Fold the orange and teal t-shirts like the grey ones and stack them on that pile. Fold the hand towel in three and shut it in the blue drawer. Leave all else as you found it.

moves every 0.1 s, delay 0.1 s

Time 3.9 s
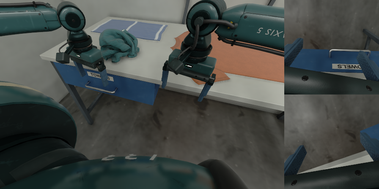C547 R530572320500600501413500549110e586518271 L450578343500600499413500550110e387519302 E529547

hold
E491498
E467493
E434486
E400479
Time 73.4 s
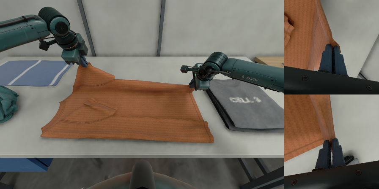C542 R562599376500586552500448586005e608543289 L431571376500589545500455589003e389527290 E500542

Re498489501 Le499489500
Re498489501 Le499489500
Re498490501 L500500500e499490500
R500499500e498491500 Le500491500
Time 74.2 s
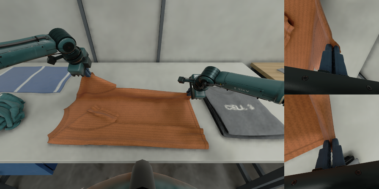C542 R562612376500586552500448586005e606548290 L431584376500589545500455589003e389532290 E500542

hold
hold
hold
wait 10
R502499496501501500500 L502502491501501500500
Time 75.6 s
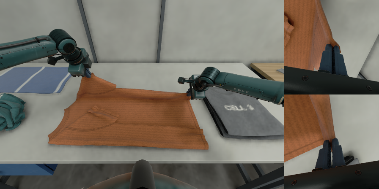C542 R562613376500586552500448586005e606549290 L431584376500589545500455589003e389533290 E500542

R503499492502501500500 L503504481502501500500
R504499490503501500500 L503505476502501499500
R503499491503501500500 L502506477502501499500
R502501492502501500500 L501509478502501500500
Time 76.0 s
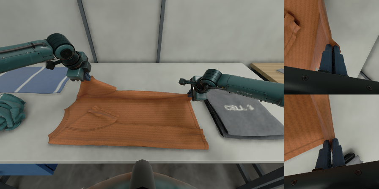C542 R563612373500584554501446584005e609549287 L432585369501588547501453588003e385533287 E500542

R500502492502500500500 L500511479
R500503492 L500512480501500500500
R500503492502500500500 L500513480502500500500
R500504493 L500515481502500500500
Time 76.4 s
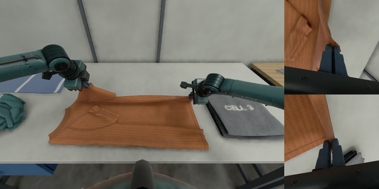C542 R563613370501583556501444583005e611549285 L433589360501587549501451587003e380535281 E500542

R500504493502500500500 L499515482502500499500
R500504494 L499515483
R500505494502500500500 L500515483501500500500
R500505494 L500516484502500500500e495502493
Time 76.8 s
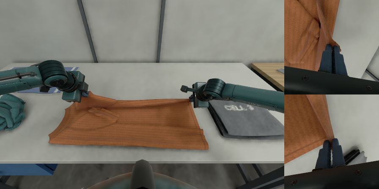C542 R563615367501581559501441581005e613550283 L433596352501586551501448586003e376538276 E500542

R500506494502500500500 L500518484502500500500e495503491
R501506495 L500517485502500500500
R500506495502500500500 L500517485502501500500
R500506496 L500517487
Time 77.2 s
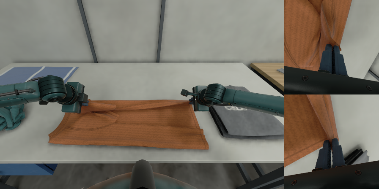C542 R563617364501579561501439579005e614552281 L433603345501584554501446584003e374540273 E500542

R500505497501500500500 L500517489501500500500
R500505498501500500500 L500516490502500500500
R500506497502500500500 L500516490
R500505498 L500517491501500499500
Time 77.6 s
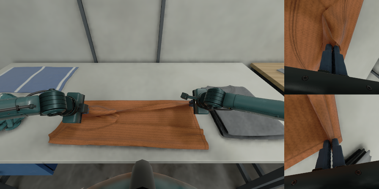C542 R563619363501578562501438578005e615553280 L433610340501583556502444583003e373543270 E500542

R500505498501500500500 L500517492501500499500
R500505499501500500500 L500516493502500500500
R500505498 L500515493
R500503499501501500500 L500510496501500500500
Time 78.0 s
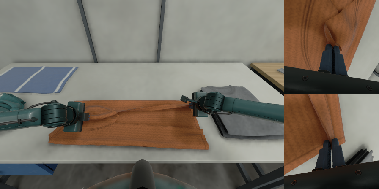C542 R563621362501577564501436577005e615554279 L432617336501582557501443582003e372547269 E500542

hold
hold
hold
hold
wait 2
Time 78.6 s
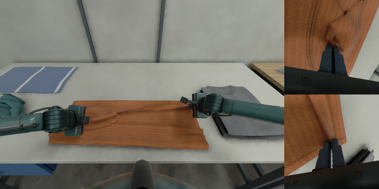C542 R563622362501576565501435576005e615555279 L432620335501582558501442582003e372548268 E500542

hold
R500500496 L500501497
R500501492 L500502494
R501502491 L500502492
R500501491 L500502493
R500501494 L499501496
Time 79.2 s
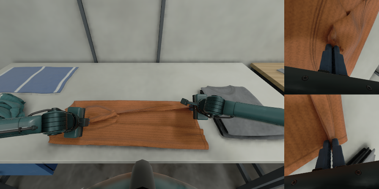C542 R563623359501576565501435576005e616555278 L432620333501582558501442582003e372548267 E500542

hold
R500500500 L500500500
hold
hold
R500499498497499500505 L500499498498500500510
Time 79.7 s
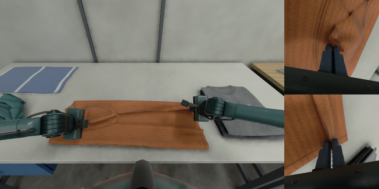C542 R563623358501576565501435576005e616555277 L432621332501582558501442582003e371548267 E500542

R500498496495499500515 L500498496496500500517
R500497496494500500500 L500497495496500500500
R500497495494500500515 L500498495496500500511
R500497496495500500500 L500498495496500500500
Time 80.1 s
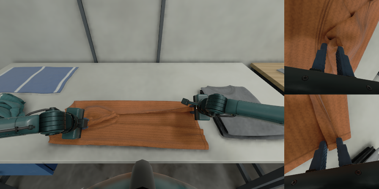C542 R563622356501581559501441581024e616554277 L432620330501584554501446584024e371547267 E500542

R500498494495500500503 L499498495496500500503
R500498491493500500500 L499498491494500501500
R500497487491500500500e500492502 L499499487492500501500
R500498485490500500500e501489502 L499499486491500500500
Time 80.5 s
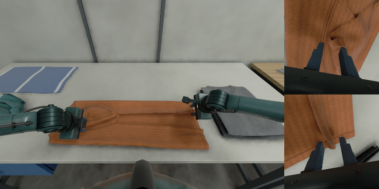C542 R563621353501586551501449586032e617552278 L432619327501588547502453588032e371546266 E500542

R500498485489500500504e501493501 L499499485490500500504e500494500
R500498485489500500500e500496500 L500499485490500501500e499493503
R500497484490500500500e501494500 L498497486490500501500
R500488482489500500500e502492499 L487488491490500500500
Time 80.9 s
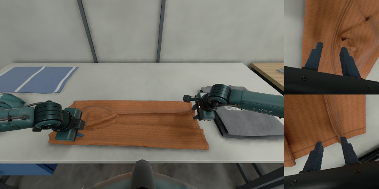C542 R563620346500593537501463593036e617549278 L432618321501594534502466594036e371544266 E500542

R499476480488500500500e503489498 L475478496490499501500
R499471478488500500500e504486497 L470474499489499501500
R500471478489500500500 L471474500489500501500
R500472479488500500500 L471473500489500500500
